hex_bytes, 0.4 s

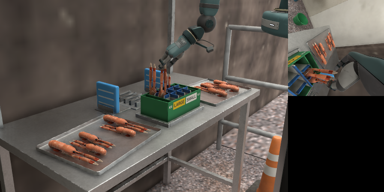R 88 293 1253, -42 81 41, -70 -1 -71, 23, tips 15 20 125, 15 73 125, 6 43 72. Base. Camera 522, 0 32 95, 100 0 0

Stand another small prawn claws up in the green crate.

7217FA6CF800800800C0F800800800800800800800800800800800800
